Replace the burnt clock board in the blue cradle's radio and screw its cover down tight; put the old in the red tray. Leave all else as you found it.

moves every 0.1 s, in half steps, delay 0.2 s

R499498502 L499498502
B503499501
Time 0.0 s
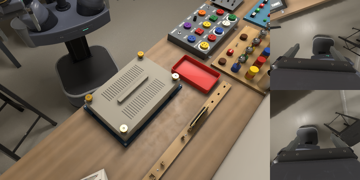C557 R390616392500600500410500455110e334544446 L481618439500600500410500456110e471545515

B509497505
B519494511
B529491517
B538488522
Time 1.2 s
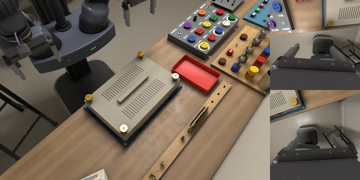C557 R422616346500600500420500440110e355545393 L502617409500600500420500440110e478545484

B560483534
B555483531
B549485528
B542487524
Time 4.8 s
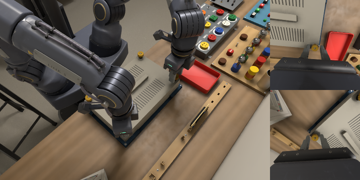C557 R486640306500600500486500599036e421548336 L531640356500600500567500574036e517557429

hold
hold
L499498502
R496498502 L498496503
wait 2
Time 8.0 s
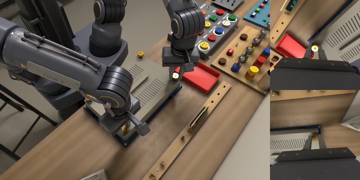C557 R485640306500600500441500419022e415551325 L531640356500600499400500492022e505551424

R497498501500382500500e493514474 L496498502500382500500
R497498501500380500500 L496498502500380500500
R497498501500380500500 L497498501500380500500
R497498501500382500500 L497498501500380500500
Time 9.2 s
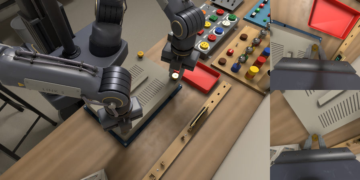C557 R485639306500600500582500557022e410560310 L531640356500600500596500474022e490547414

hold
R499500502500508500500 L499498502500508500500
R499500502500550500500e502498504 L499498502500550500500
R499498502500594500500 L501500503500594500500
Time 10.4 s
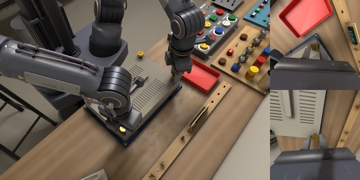C557 R485639306500600500572500430029e412554319 L531640356500600500493500400029e499549420

R499498502500620500500 L499498502500620500500
R499500502500618500500 L499498502500618500500
R497500501500620500500 L499498502500620500500
R497498501500620500500e507494511 L499500502500620500500
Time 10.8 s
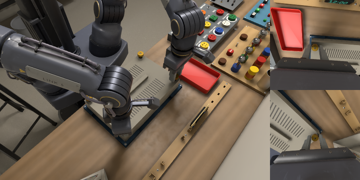C557 R485639306500600500490500401029e414552323 L531639356500600500417500444029e504550423

R499498502500620500500 L498500499500620500500
R499500502500618500500 L498500499500618500500
R499500502500622500500 L499498502500620500500
R499498502500620500500 L498498503500618500500
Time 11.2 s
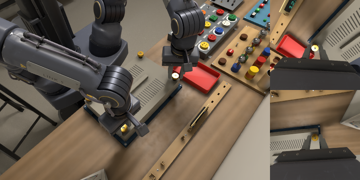C557 R485639306500600500423500436029e415551325 L531640356500600500402500518029e507551424

R499498502500622500500 L499498502500622500500
R499498502500618500500 L500498500498620499500
R499498502500620500500 L499498502498620499500
R497498501500618500500 L496500502500618500500
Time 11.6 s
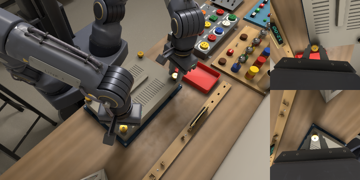C557 R485639306500600500406500533029e418549331 L531639356500600500464500593029e512554427

R497500501500620500500 L497500501500622500500
R499500502498612499490 L500500500500612500490
R499498502498568499500 L499498502500568500500
R497498501500524500500 L499498502500524500500
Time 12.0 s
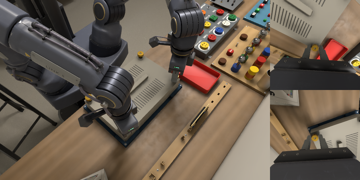C557 R485640306500600500466500594029e420547336 L531640356500600500550500586029e517557429

L497498501
hold
hold
L497498501500498500494
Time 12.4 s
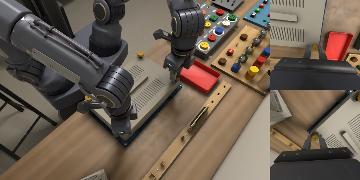C557 R485639306500600500486500599024e421547336 L531639356500600500567500574024e517557429

R499498502500498500494
hold
R499498502500500500500
hold
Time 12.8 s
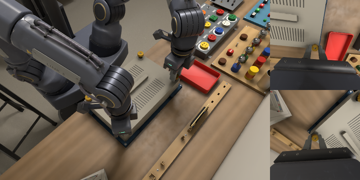C557 R485639306500600500485500599023e421547336 L531639356500600500566500575023e517557429

R499498502500492500500 L499498502500492500500
R499498502500450500500 L499498502500450500500
R499498502500406500500 L497498501500406500500
R499498502500384500500 L497498501500384500500
R499498502500380500500 L497498501500380500500
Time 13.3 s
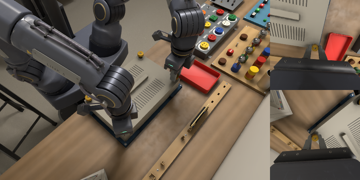C557 R485639306500600500461500592023e420548335 L531639356500600500546500589023e515556429

R499498502500378500500 L499498502500380500500
R499498502500378500500 L499498502500378500500
R499498502502380501500 L499498502500380500500
R499498502502380501500e489512472 L499498502500380500500
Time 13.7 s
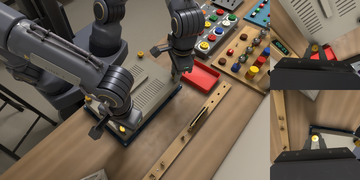C557 R485639306500600499404500528023e417549330 L531639356500600500460500592023e511553427

R499498502500380500500 L499498502500378500500
R498498503500380500500 L499498502502378501500
R498498503500380500500 L499498502502382501500
R496498502502378501500 L499498502500380500500
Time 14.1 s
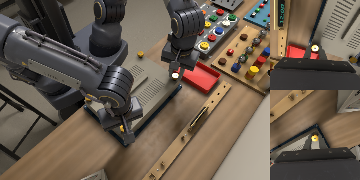C557 R485639306500600499418500443023e415551325 L531639356500600499403500525023e506551424

R496498502502380501500 L499498502500380500500
R497498501500380500500 L499498502500380500500
R499498502500382500500 L497498501500380500500
R499498502500380500500 L497498501500380500500
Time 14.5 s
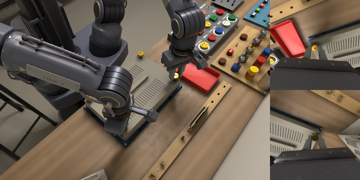C557 R485639306500600500494500400023e413553321 L531639356500600500420500440023e502549422

R499498502500378500500 L497498501500380500500
R499498502500380500500 L497498501500382500500
R499498502500380500500 L497498501500380500500
R499498502500382500500 L497498501500382500500
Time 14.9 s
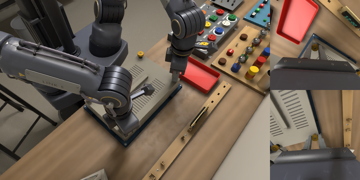C557 R485639306500600500567500425022e412555318 L531639356500600500485500401023e499548420

R499498502500382500500 L497498501500382500500
R499498502500380500500e494520472 L497498501500378500500
R499498502500380500500 L497498501500380500500
R499498502500390500510 L497498501500390500510
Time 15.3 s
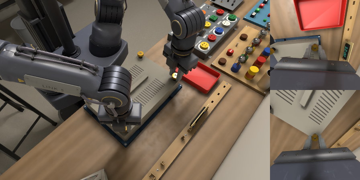C557 R485639306500600500600500506022e411557314 L531639356500600500568500427023e494547417

R499498502500430500507 L497498501500430500506
R499498502500474500500 L497498501500476500500
hold
hold
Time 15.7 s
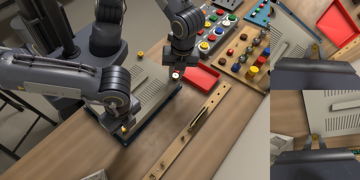C557 R485639306500600500569500573028e409561309 L531639356500600500600500494023e489547413

hold
R499500502500510500500 L501500503500508500500
R499500502500550500500 L501500503500550500500
R499498502500594500500 L501498503500594500500
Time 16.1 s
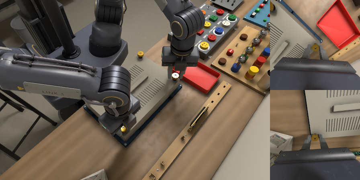C557 R485639306500600500568500573029e409561309 L531639356500600500600500494029e489547413

R499496502500616500500 L499498502500616500500
R499498502500620500500 L499498502500618500500
R499500502500620500500 L499498502499618502500
R499498502500620500500 L499500502499620502500
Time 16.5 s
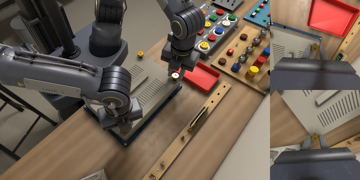C557 R485639306500600500599500512029e411557314 L531639356500600500573500432029e494547417

R499498502500618500500 L499500502500620500500
R497498501500620500500 L499498502498622499500
R499498502500618500500 L499498502498618499500
R499498502500622500500 L499498502500620500500
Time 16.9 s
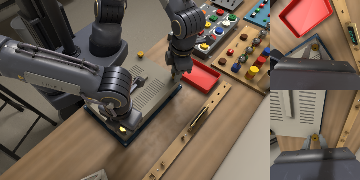C557 R485639306500600500572500430029e412554318 L531639356500600500492500400029e499549420

R499498502499622502500 L499500502500620500500
R499500502499618502500e509494513 L499500502500618500500
R499500502500618500500 L499498502500620500500
R497500501500620500500 L497498501500620500500
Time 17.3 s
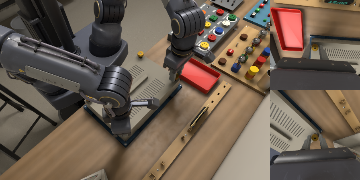C557 R485639306500600500500500400029e414553322 L531639356500600500424500435029e503550422

R499498502500620500500 L497500501500620500500
R499498502498620499500 L499500502500620500500
R499498502498618499500 L500498500498618499500
R499498502500622500500 L499498502498622499500
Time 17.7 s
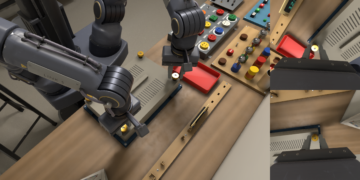C557 R485639306500600500422500437029e415551325 L531639356500600500402500520029e507551425

R499498502500618500500 L499498502500618500500
R499498502500618500500 L499500502500618500500
R497500501500620500500 L497498501498620499500
R497500501500610500490 L497498501498610499490
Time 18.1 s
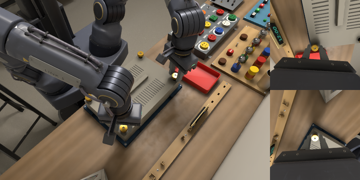C557 R485639306500600500405500532029e418549331 L531639356500600500464500593029e512554427

R499498502500570500500 L499498502500570500500
R499498502498526499500 L499500502500526500500
hold
R497498501500500500500
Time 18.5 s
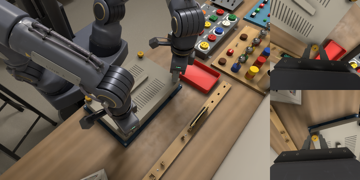C557 R485639306500600500442500582024e419548334 L531639356500600500526500597029e515555428

R497498501500500500494
L497498501500500500495
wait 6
R497498501500450500500 L497498501500450500500
R497498501500400500500 L497498501500400500500
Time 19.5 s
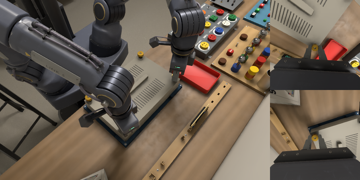C557 R485639306500600500444500583023e419548334 L531639356500600500527500596022e515555429

R499498502500380500500 L497498501500380500500
R499498502500382500500 L497498501500382500500
R499498502500378500500 L497498501500378500500
R499498502500380500500 L497498501500380500500
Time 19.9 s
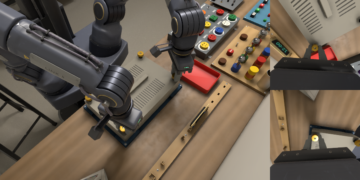C557 R485639306500600500408500539022e418549331 L531639356500600499470500596022e512554427

R499498502500380500500e491512473 L496498500500380500500
R499498502500380500500 L496498500500380500500
R497498501500378500500 L496498500500378500500
R497498501500380500500 L497498501499380502500
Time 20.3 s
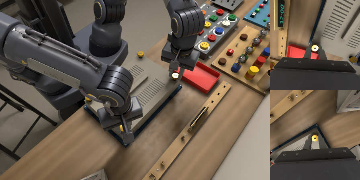C557 R485639306500600500412500453022e415550327 L531639356500600500407500537022e508552425

R497498501500380500500 L497498501499380502500
R497498501500378500500 L497498501499380502500
R497498501500378500500 L497498501500380500500
R497498501500382500500 L497498501500382500500
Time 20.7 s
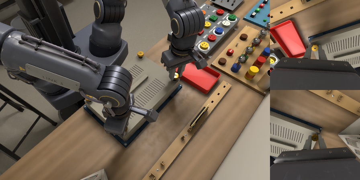C557 R485639306500600500483500402022e413552322 L531639356500600500414500450022e503550423

R497498501499380502500 L497498501499378502500
R497498501500382500500 L497498501499380502500
R497498501500380500500 L497498501500380500500
R497498501500380500500 L497498501500380500500
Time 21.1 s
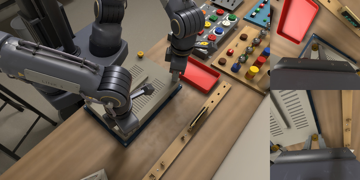C557 R485639306500600500574500433022e411555317 L531639356500600500496500400022e498548419

R497498501500382500500 L497498501500382500500
R499498502500378500500e495520471 L497498501500378500500
R499498502500382500500 L497498501500382500500
R499498502500388500510 L497498501500390500510
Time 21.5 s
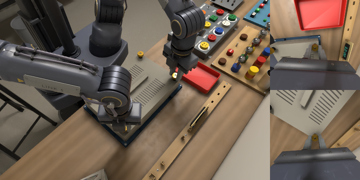C557 R485639306500600500600500506022e410557314 L531639356500600500569500427022e494547417

R499498502500430500507 L497498501500430500507
R499498502500474500500 L497498501500474500500
hold
hold
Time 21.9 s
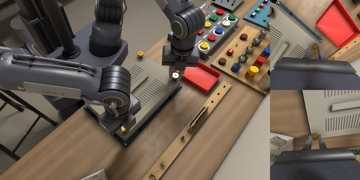C557 R485639306500600500570500572022e409561309 L531639356500600500600500493022e489547413

hold
R499500502500508500500 L501500503500508500500
R499500502500550500500 L499500502500550500500
R499498502500594500500 L499498502500594500500
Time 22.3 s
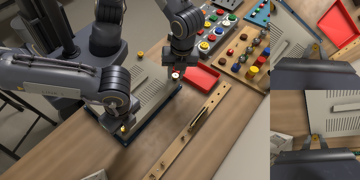C557 R485639306500600500569500572029e409561309 L531639356500600500600500494029e489547413

R499498502500616500500 L499498502500616500500
R499498502500620500500 L499498502499620502500
R499498502500620500500 L499498502499620502500
R499498502500622500500 L499498502500620500500
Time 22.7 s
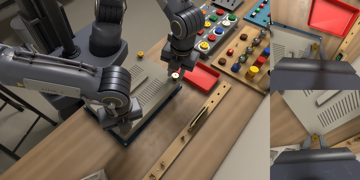C557 R485639306500600500597500523029e410558312 L531639356500600500580500440029e493547416

R499498502500622500500 L499500502498620499500
R499498502499620502500 L499500502500620500500
R499498502499618502500 L499498502500620500500
R499498502500622500500 L499498502500622500500
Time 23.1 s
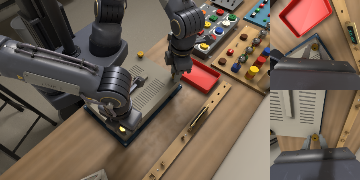C557 R485639306500600500578500438029e412555317 L531639356500600500503500400029e498548420

R499498502500620500500 L499498502500618500500
R499500502500618500500 L499498502500618500500
R499500502500618500500e507496511 L499500502500620500500
R497498501500620500500 L499500502500620500500
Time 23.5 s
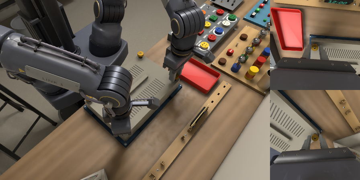C557 R485639306500600500500500400029e414552322 L531639356500600500424500435029e503549422

R497498501500620500500 L497498501500620500500
R499498502499620502500 L497498501500620500500
R499498502500620500500 L499500502500620500500
R499500502498620499500 L500500500498620499500
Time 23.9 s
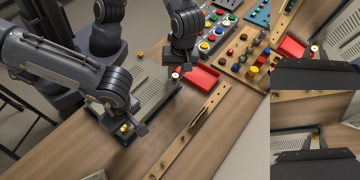C557 R485639306500600500423500437029e415551325 L531639356500600500402500519029e507551425

R499500502500618500500 L499498502498618499500
R499498502500620500500 L499498502500620500500
R500498500500618500500 L499498502500618500500
R499498502500610500490 L497498501500610500490
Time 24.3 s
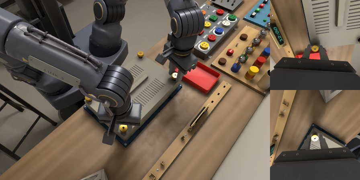C557 R485639306500600500405500532029e418549331 L531639356500600500464500593029e512554427

R497498501500570500500 L497500501500570500500
L499500502500526500500
L499498502
R499500502500500500500
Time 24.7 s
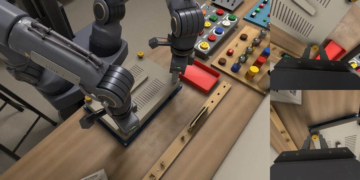C557 R485639306500600500443500582029e419548334 L531639356500600500526500597027e515556428

hold
R499500502500492500500 L498498499500492500493
R499500502500450500493 L497498501500450500504
R499500502500404500504 L497498501500404500500
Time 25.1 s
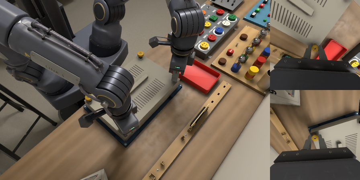C557 R485639306500600500444500583024e419548334 L531639356500600500528500596024e515556428

R499500502500384500500 L497498501500384500500
R499500502500380500500 L497498501500380500500
R499500502501380498500 L499498502500380500500
R499500502501378498500 L499498502500378500500
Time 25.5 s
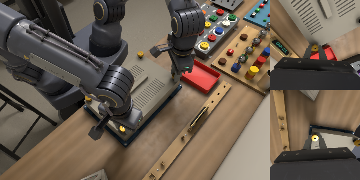C557 R485639306500600500408500538023e418549331 L531639356500600500470500595024e512554427

R499500502500380500500 L499498502500382500500
R499500502500380500500 L499498502500382500500
R499500502500380500500 L496498502500380500500
R499500502500380500500e491512473 L496498502500380500500
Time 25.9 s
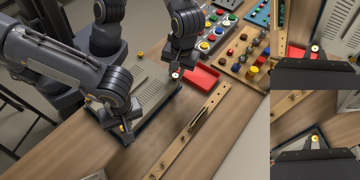C557 R485639306500600500413500451023e416550327 L531639356500600500407500536024e508552425

R499500502500380500500 L496498502500378500500
R497500501500382500500 L496498502502380501500
R497500501500378500500 L496498502502378501500
R497500501500380500500 L496498502500380500500
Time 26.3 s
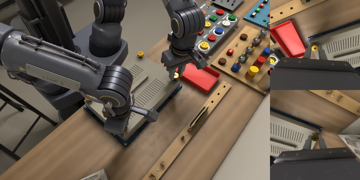C557 R485639306500600500482500402023e414552322 L531639356500600499413500450024e503550423

R497500501500378500500 L497498501500378500500
R497500501500378500500 L496498500499380502500
R497500501500382500500 L497498501500382500500
R499500502500380500500 L497498501500380500500
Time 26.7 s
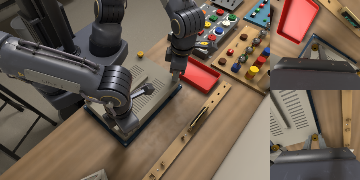C557 R485639306500600500567500426023e412555318 L531639356500600500486500401023e499548420

R499500502500380500500 L497498501500380500500
R499498502500382500500 L497498501500382500500
R499498502500380500500 L497498501500380500500
R499498502500388500500e495522473 L499498502500388500500
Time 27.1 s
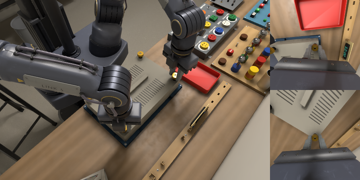C557 R485639306500600500600500505023e410557314 L531639356500600500568500427023e494547417

R499496502500430500500 L499496502500430500500
R499494502500474500500 L499494502500474500500
hold
hold
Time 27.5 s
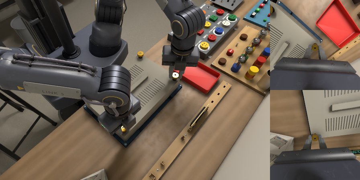C557 R485639306500600500570500572023e409561309 L531639356500600500600500493023e490547414

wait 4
L501500503
hold
hold
hold
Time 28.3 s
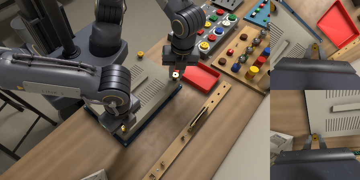C557 R485638306500600500569500573023e409561309 L531638356500600500600500494023e489547414

R499488502 L499488502
R500476500500506500500 L499476502500508500500
R505472496500542500500 L505472496498544499500
R512478489500582500500 L512478489500584500500
R527484476500600500500 L527484476500606500500
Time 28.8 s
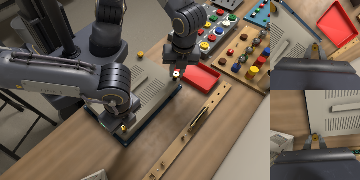C557 R485636306500600500570500572023e409560310 L531636356500600500600500492023e489546415

R537490467500602500500 L536492468500610500500
R538500465498602499500 L538502465500608500500
R532510471498600499500 L534510469500606500500
R527524476500600500500 L527524476498608499500
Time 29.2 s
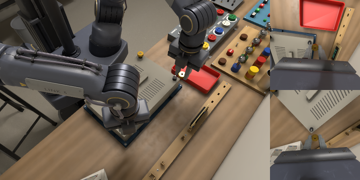C557 R491632301500600500599500512023e414560312 L537633351500600500570500428023e496549413

R522540481500602500500 L522540481498610499500
R513556487500602500500 L513556487500608500500
R507568493498604499500 L506568494500610500500
R501568498500604500500 L503568499500610500500
